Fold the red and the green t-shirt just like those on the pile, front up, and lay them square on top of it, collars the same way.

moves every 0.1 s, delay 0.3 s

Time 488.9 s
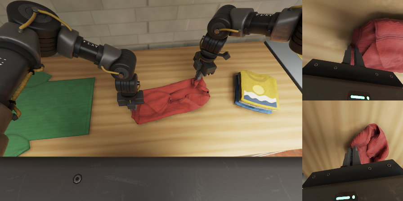C560 R560645369500600500532500405004e601551330 L479661331500600500599500513011e429556333 E500560

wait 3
R500500500500501500500 L500499500500501500500
L500498500500502500500
L500496500500503500500
L500494500500504500500
L500491501500504500503
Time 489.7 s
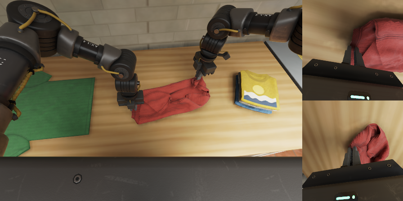C560 R560645369500600500531500405004e601551330 L479660331500600500599500511011e429556333 E500560

R499500499500501500500 L500490501500505500500
L500490502500507500504
R499501500 L500490503500508500500
R499501500500501500500 L500490503500509500500
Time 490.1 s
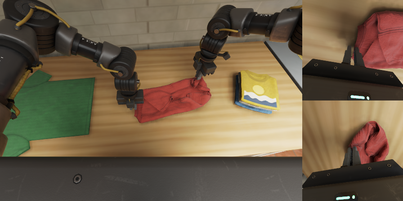C560 R560645369500600500531500405004e601551330 L479657331500600500600500506014e429553333 E500560

L501491503500510500500
R498500500500501500500 L501493505500513500506
L502495506500515500500
R499500500500501500500 L502496507500517500503
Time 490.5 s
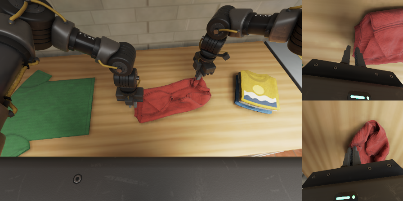C560 R560645368500600500530500405004e600551330 L479653332500600500600500493015e429550333 E500560

L503496509500518500500
R499500499500501500500 L503496511500518500504
R499501499500501500500 L504496511500519500500
L504497511501519500503
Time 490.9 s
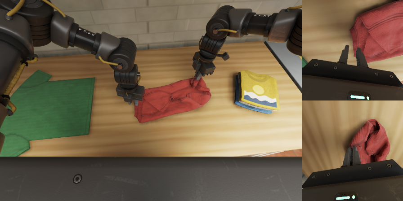C560 R559645368500600500529500404004e600551330 L480652335500600500596500471024e430547334 E500560

R499500500500501500500 L504497511501518500500e509491500
R498500500 L504498511500518500504
R498500500500502500500 L504498511500518500500
L504499510500518500500
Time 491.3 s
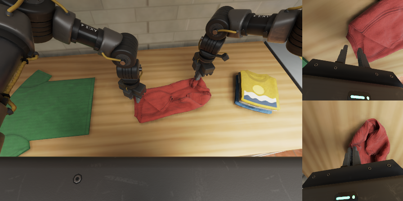C560 R559645368500600500528500404004e600552331 L481651339500600500585500447031e433544334 E500560

R499500500 L503499509500518500500
R499500500500501500500 L503500507500518500503
L503501507500517500500
R499500500 L503502507500517500500
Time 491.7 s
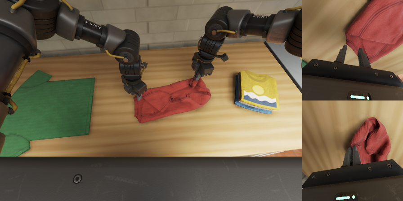C560 R558646368500600500526500404004e599552331 L483650344500600500569500428035e436542334 E500560

R499501500500501500500 L502503507500516500500
R499501500 L502503506500516500500
R499500500500501500500 L502504506500516500500
R499500500500501500500 L502504505500516500503e502509500
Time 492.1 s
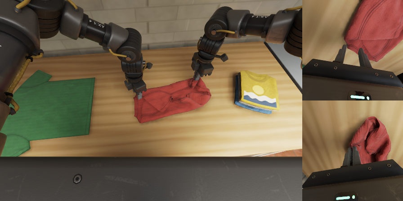C560 R558646368500600500526500403004e599552331 L484651346500600500552500415038e438542334 E500560

L502505505500515500500
R499500500500501500500 L501505504500513499504
L501504503500511499500
R499500499 L501504502500509500500
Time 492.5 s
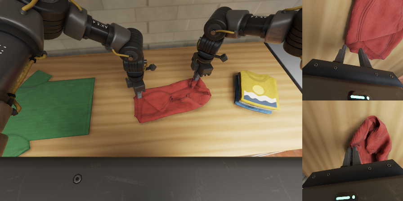C560 R558646368500600500524500403004e599552331 L485652349500600499530500405041e439544334 E500560

L501503502501507500500
R500500500500501500500 L501503501501506500500e500505500
R500500500 L500502501500504500500
hold
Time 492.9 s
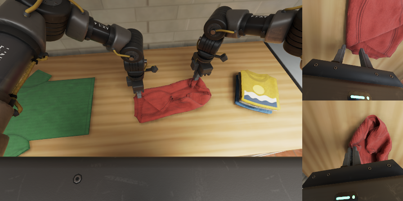C560 R557646368500600500524500403004e599552331 L485654350500600500517500401042e441544334 E500560

L500500501500501500500
hold
hold
hold
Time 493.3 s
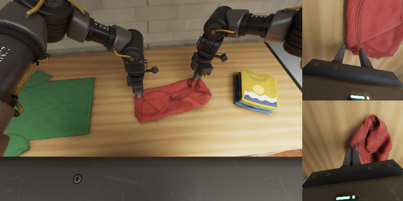C560 R557645368500600500523500403004e599552331 L485654350500600500513500401042e441545334 E500560

L500501500
L500502500
L501504499
L501506499
L502507499
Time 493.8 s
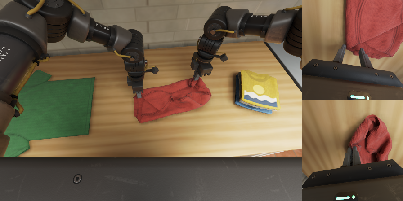C560 R557645368500600500523500403004e599552331 L485654350500600500512500401042e441545334 E500560

L501507500
L501507499
L501507499
L501506500
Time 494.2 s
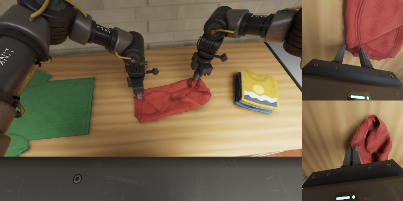C560 R557645368500600500523500403004e599552331 L486657350500600500513500401042e442548334 E500560

L501504500
hold
hold
hold
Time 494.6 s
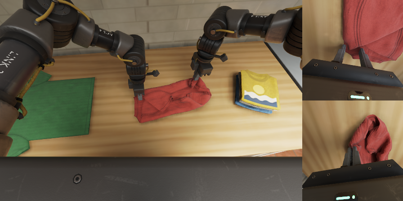C560 R557645368500600500523500403004e599552331 L486659350500600500513500401042e442549334 E500560

L500501500
L500501500500500500495
L500501499
L500501497500500500495
L500501497500500500495
L500501497
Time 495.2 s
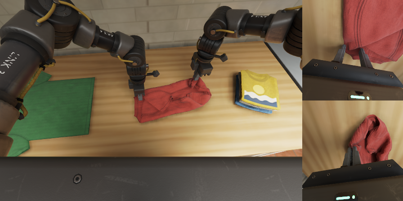C560 R557645368500600500523500403004e599552331 L486660350500600500513500401037e442550334 E500560

L500501497500500500495
L500501497
L500501497499500500495
L500501497
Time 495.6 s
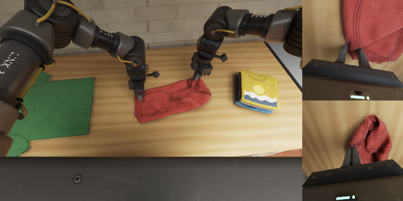C560 R557645368500600500523500403004e599552331 L487660349500600500512500401027e442550334 E500560

L500501497500500500495
L500501497
L500501497500500500495
L500501497
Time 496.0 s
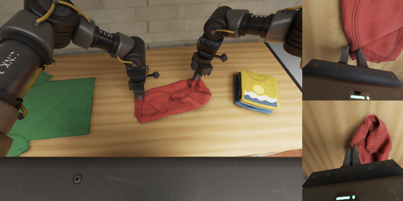C560 R557645368500600500523500403004e599552331 L487660348500600500512500401018e442550334 E500560

L500501497499500500496
L500501497
L500501498500500500497
hold
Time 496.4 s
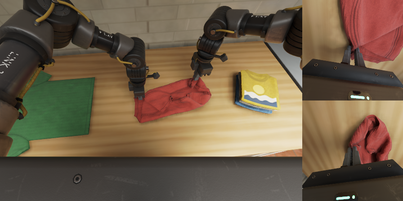C560 R557645368500600500523500403004e599552331 L487660347500600500512500401008e442549334 E500560

L500501499
hold
L500501499500500500497
hold
hold
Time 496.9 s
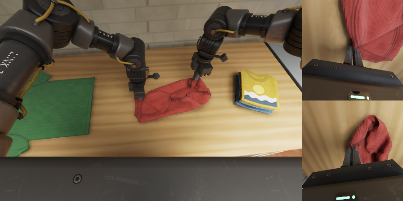C560 R557645368500600500523500403004e599552331 L487659347500600500513500401005e442549334 E500560

R500499500 L500500499500500500504
R500497499 L500498499
R499494498500501500500 L499495499
R499491496 L499492498
R499487495500502500500e502485500 L499488497
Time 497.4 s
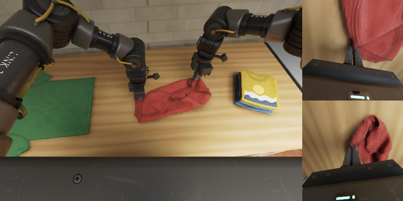C560 R557645368500600500523500403004e599552331 L487659346500600500513500401005e442549334 E500560

R499484493500502500500 L499484496
R498481492500503500500e504479499 L498480495
R499479489500503500500e505480497 L498479494
R498473488500504500500e505472496 L498474493
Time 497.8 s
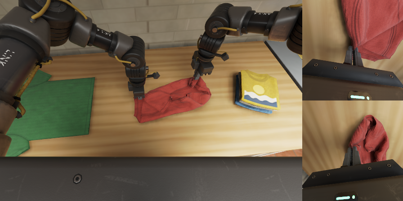C560 R557642367500600500521500402004e600548330 L487657345500600500513500401005e441546334 E500560

R498471486500504500500e506475495 L497472491
R498468485500504500500e506472494 L497469490
R498469484499503500500e503470494 L496470488499500500500
R497468483498503500500e502469493 L496470488498500500500
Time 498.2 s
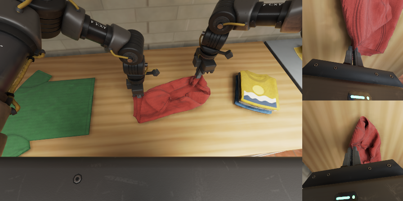C560 R556632362500600501517501401004e602538329 L486647343500600501513501401005e438538333 E500560

R497468482e503473492 L497470487498500500500
R498467480498501499500e501470491 L496469486497500500500
R498466478497500499500e500467490 L496468485497500500500
R497465476496500500500e501470489 L496467483497500500500
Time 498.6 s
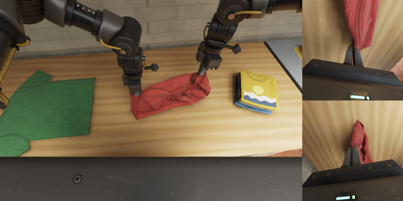C560 R556620356500600500513500401004e604526326 L485635338501600499513499401005e434529332 E500560

R496465475496500500500e501470487 L495468482497500500500
R496464475497500500500e500465484 L495468481497500500500
R497465475497500499500 L496468481496500500500
R497465474496500499500 L496468481496500500500
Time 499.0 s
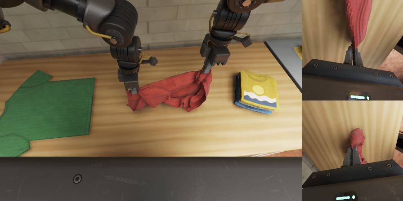C560 R555606347500600496512496401004e605514321 L483622332501600496513496401005e430519329 E500560

R497467475496500500500 L495469481496500500500
R497468476496500500500e501476484 L496470481496500500500
R497469476496500500500e498471481 L496471480496500500500
R497470476495501499500e496472481 L496472480496500500500
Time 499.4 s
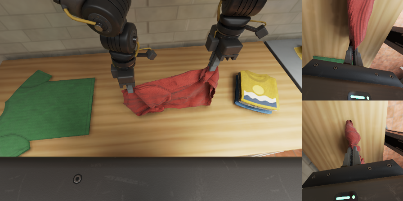C560 R554592337501600492513492401004e606503315 L482609324501600491512491401005e426510325 E500560

R496471476495500499500 L495473480495500499500
R496472476495500499500 L496474480495500499500
R497473477495500500500 L497474480495500499500
R498476479495500500500 L497477481495500500500
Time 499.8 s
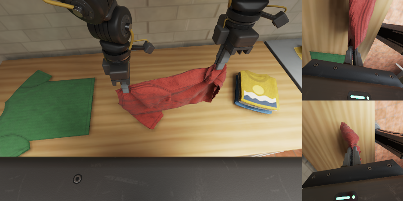C560 R553580327502599487512486402004e605493308 L480598317502599487513487402005e421503321 E500560

R498478481496500500500 L497479482496500500500
R498482483496500499500 L498483485496500500500
R498485486 L498485487
R498488489497500499500 L498489490497500500500e496492494
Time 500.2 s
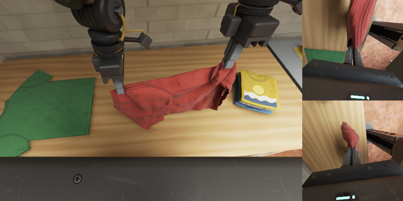C560 R552570318502598481512481403004e606487303 L479588309503598480512480403005e417498316 E500560

R499490492 L499491492
R499494494 L500494495498500500500
R500497496499500500500 L500497497
L500498499
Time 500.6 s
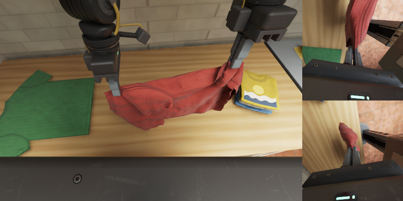C560 R551564313503597477512477403004e606485300 L478582304503597477512477404005e415494314 E500560

R500499500
hold
hold
hold
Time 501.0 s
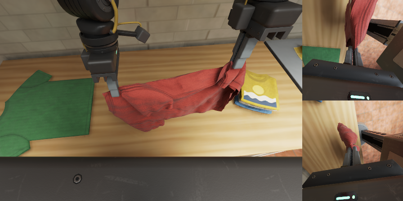C560 R551563312503597476512476404004e606484300 L478581303503597476512476404005e414494313 E500560

hold
hold
hold
hold
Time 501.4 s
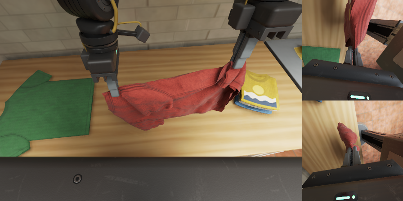C560 R551563312503597476512476404004e606484300 L478581303503597476512476404005e414494313 E500560

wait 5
R499499498499500500500 L499499498499500499500
R498498496 L498497495498500499500
R496496491497500500500 L496494491496500500500
R495494487496500499500e498496497 L495491488495500500500
R494494482494500499500e497496497 L494489484493500499500
